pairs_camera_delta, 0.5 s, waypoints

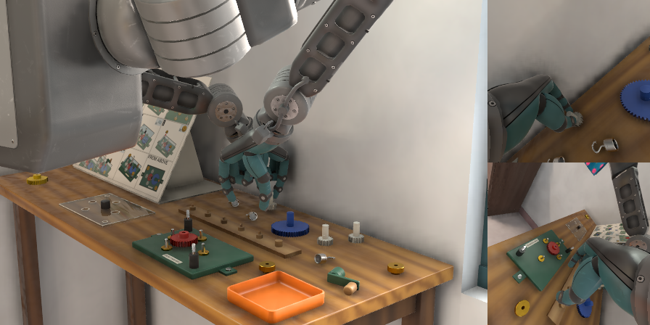R 6 62 1247, 12 91 39, -77 -17 61, 36, tips 15 12 124, 15 82 125, 6 43 74, -10 40 66. L 56 64 1538, 0 97 25, -88 12 -46, 0, tips 15 -35 124, 16 -57 126, 6 -44 70, -10 -41 62. Base. Camera 1278, -1 -97 -24

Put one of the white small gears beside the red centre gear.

R: position x=+14 y=-2 z=-8 rotation rx=-1.3 ry=+2.2 rz=+1.9 thumb thumb_x=+0 thumb_y=+0 thumb_z=+0 index index_x=+0 index_y=+0 index_z=+0 middle middle_x=+0 middle_y=+0 middle_z=+0 ring ring_x=+0 ring_y=+0 ring_z=+0 | L: position x=-1 y=-71 z=-18 thumb thumb_x=+1 thumb_y=-14 thumb_z=-5 index index_x=+2 index_y=+14 index_z=-5 middle middle_x=+0 middle_y=+0 middle_z=-5 ring ring_x=+0 ring_y=-1 ring_z=-5 | base forward=+0 left=+0 turn_left=+0.0
